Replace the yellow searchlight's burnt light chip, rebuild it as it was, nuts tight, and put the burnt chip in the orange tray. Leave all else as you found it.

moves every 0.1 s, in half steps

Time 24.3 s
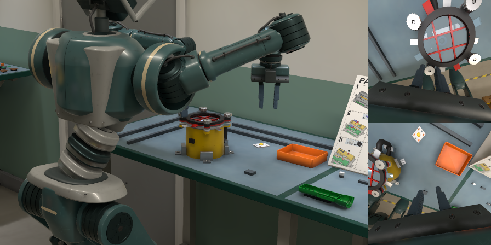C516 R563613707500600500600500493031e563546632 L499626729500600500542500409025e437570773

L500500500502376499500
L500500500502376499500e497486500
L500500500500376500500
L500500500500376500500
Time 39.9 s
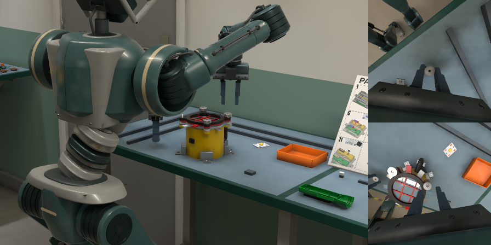C516 R535617731500600500600500492031e555544660 L477653748500600500498500600024e411579781

L500522500
L500518500
hold
L500502500
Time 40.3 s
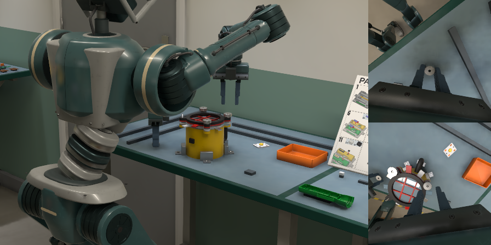C516 R535617731500600500600500492031e555544660 L477657748500600500498500600024e412581781

hold
hold
R498504501500540500500e494488505 L500502500500500500510
R498508501500580500500 L500502500500500500507
R497510503500602500500
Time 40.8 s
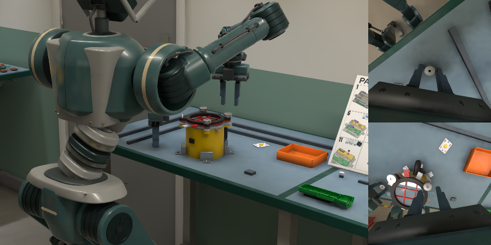C516 R535618731500600500596500473031e554542661 L477657748500600500498500600032e412581781

R497512503498608501500
R498510501498612501500e482476510
R497510500500614500500e488484507
R496510501500614500500e495496504
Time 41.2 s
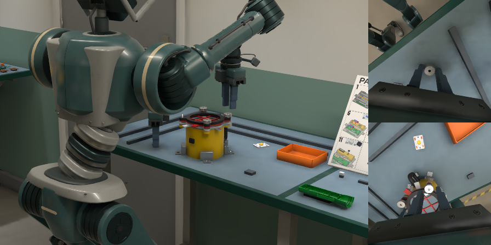C516 R534620731500600500539500408031e551538663 L477657748500600500498500600031e412581781

R497512503501612502500e503510503
R498512501500614500500e500504503
R497512500500612500500e503506503
R496510501500608500500e500502506
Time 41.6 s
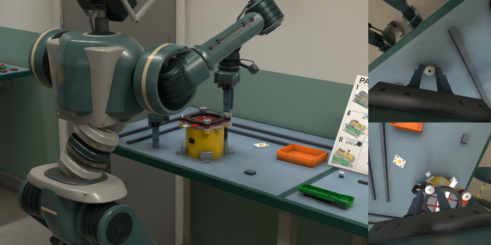C516 R534622731500600500470500405031e551539663 L477657748500600500498500600031e412581781

R498512501500594500500e494496508
R498518501500558500500e492496509
R500524500
R499518498
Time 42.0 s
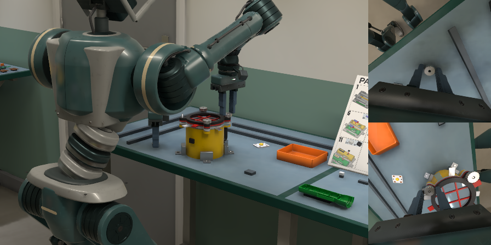C516 R533625732500600500424500435031e550539665 L477657748500600500498500600031e412581781

R502508499500500500500
R500500500
hold
R500500500500500500468
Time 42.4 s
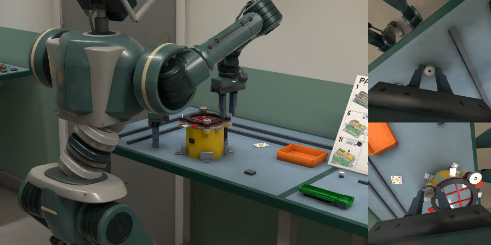C516 R533627732500600500424500435031e550540665 L477657748500600500498500600031e412581781

hold
hold
hold
R500500500500492500500 L500496500
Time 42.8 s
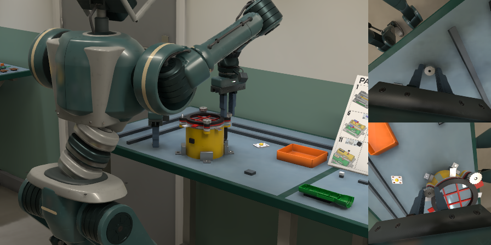C516 R534627732500600500424500435024e550540665 L477657748500600500498500600031e412581781

R500500500500452500500 L500480500
R502500499500410500500 L500458500
R502500499500386500500 L500430500500502500500
R503500500500384500500 L500410500
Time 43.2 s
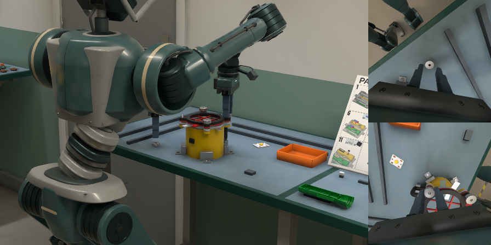C516 R533627731500600500479500402024e553543664 L477646748501600500499500600031e411577781

R503500500500382500500 L501394502500504500500
R503500500499382498500 L501390502500506503500
R501500502499382498500e509516498 L505390509501506502500e493444495
R500500500502382499500 L510396521500506500500e495450494
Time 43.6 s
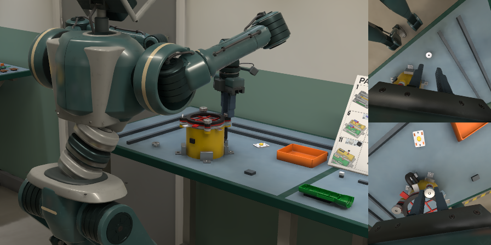C516 R534627732500600500559500419024e556548663 L477623749500600501503499600031e409566780

R500500500502382499500 L518418550500506500500e493464495
R500500500499382498500 L529446578e502480496
R500500500499382498500 L535472591500504500500
R500500500500380500500 L532488588500506500500
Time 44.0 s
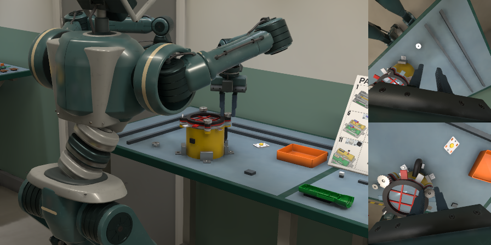C516 R534627731500600500600500492024e558552662 L483612765500600500507500600031e408561780

R500500500500380500500 L525498570
R500500500502382499500e504510499 L518500550501502502500
R500500500502384499500 L509500526
R498500501500384500500
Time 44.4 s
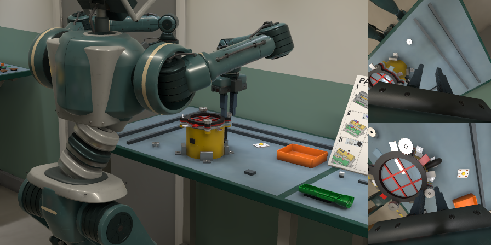C516 R534627732500600500572500569024e559555662 L486612773500600500508500600031e411562780

R497500500500382500500
R497500500502380499500
R499500498502380499500e503508497
R499500498500382500500
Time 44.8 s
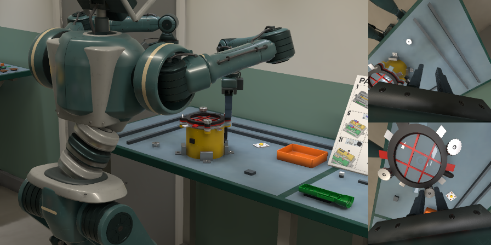C516 R534627732500600500505500600024e560558662 L486612773500600500508500600031e411562780

R499500498500382500500
R499500498500382500500
R499500498500382500500
R500500500500380500500e502506499
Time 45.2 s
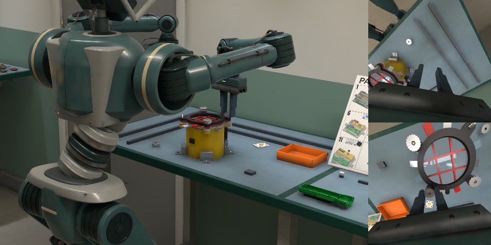C516 R534627732500600500421500561024e561561661 L486612773500600500508500600031e411562780

R500500500499382498500
R500500500499390498500
R500500500500428500500
hold
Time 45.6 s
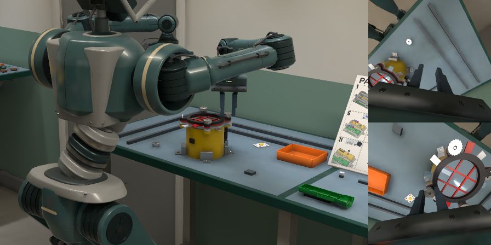C516 R534627732500600500400500503024e561563661 L486612773500600500508500600031e411562780

hold
hold
R500500500500550500510
R500500500500600500508e499488498
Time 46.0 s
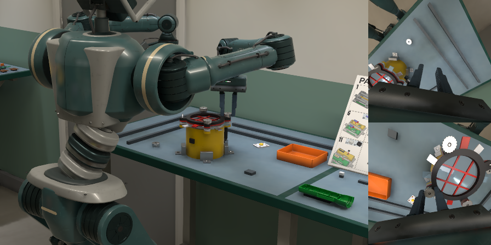C516 R534627732500600500401500516024e561563661 L486612773500600500508500600031e411562780

R500500500500622500500
R500500500500622500500
R500500500500624500500e497488500
R500500500500626500500
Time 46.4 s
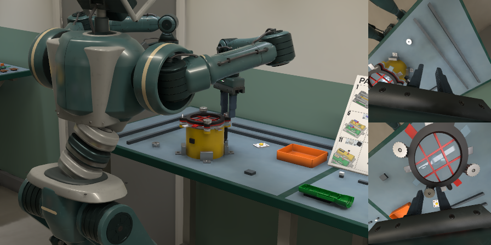C516 R534627732500600500459500591032e561560662 L486612773500600500508500600031e411562780

R500500500500626500500
R500500500501624502500e496484501
R500500500501624502500
R500498500500624500500
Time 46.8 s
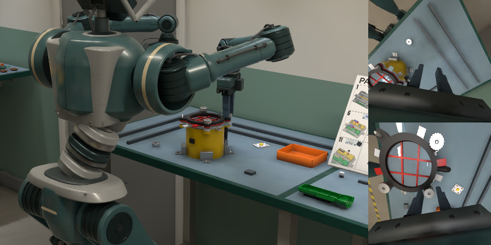C516 R534627732500600500547500588032e560557662 L486612773500600500508500600031e411562780

R500500500500624500500
R500500500500622500500e494484502
R499500498500624500500
R498500501500624500500
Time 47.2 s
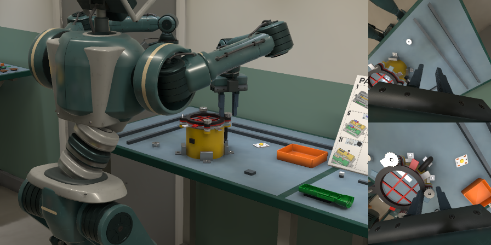C516 R534627731500600500598500519032e559554662 L486612773500600500508500600031e411562780

R500500500500624500500e491478502
R500500500501624502500
R500500500501624502500
R500500500500624500500
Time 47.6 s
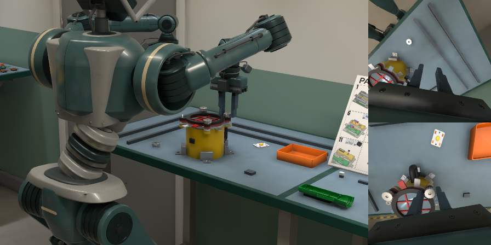C516 R534627732500600500576500435032e557551663 L486612773500600500508500600031e411562780

R500500500500626500500e488476505
R498498501500624500500
R500500500498624501500
R500500500498624501500
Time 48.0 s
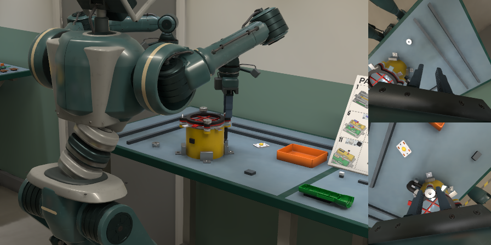C516 R534627732500600500497500400032e555546664 L486612773500600500508500600031e411562780

R500500500500624500500e484474506
R500498500500608500490
R500500500500524500500 L500500500
R500500500500432500500
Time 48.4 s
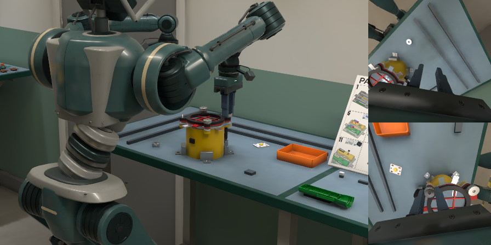C516 R534627731500600500455500411025e552542664 L486612773500600500508500600031e411562780

R500502500500386500500
R500502500500376500500
R501502502500376500497e512520495
R501502502500374500500
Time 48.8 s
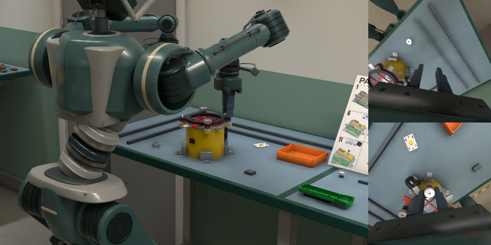C516 R534627731500600499541499409025e555547663 L486612773500600500508500600031e411562780

R501502502502376499500
R501502502502376499500
R500502500500378500500
R500502500500376500500e506516498
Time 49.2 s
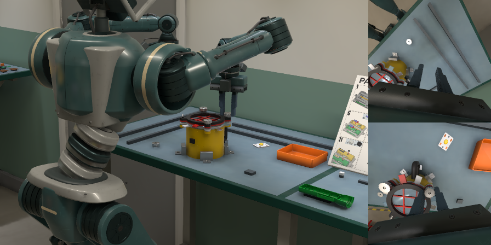C516 R534627731500600500597500475025e558552662 L486612773500600500508500600031e411562780

R500502500500374500500
R500502500500376500500
R500502500500376500500
R498502501500376500500e504512499
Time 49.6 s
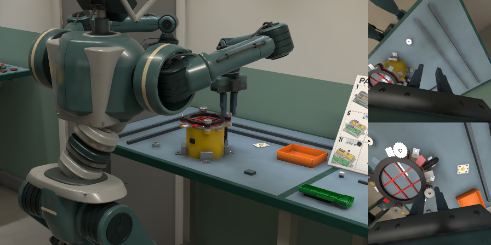C516 R534627731500600500580500561025e559556662 L486612773500600500508500600031e411562780

R498502501500376500500
R498502501500376500500
R500502500500374500500
R499502498500376500500
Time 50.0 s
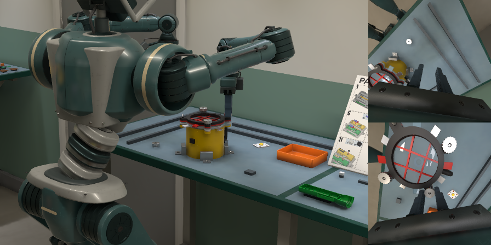C516 R534627732500600500514500599025e560558662 L486612773500600500508500600031e411562780

R499502498500376500500e503510500
R499502498500376500500
R499502498499374498500
R499502498499374498500
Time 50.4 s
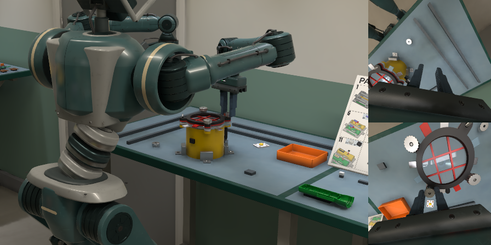C516 R534627732500600500423500564025e561561661 L486612773500600500508500600031e411562780

R499502498500376500500e503510497
R499502498500384500500
R499502498500426500500
R500502497500470500500
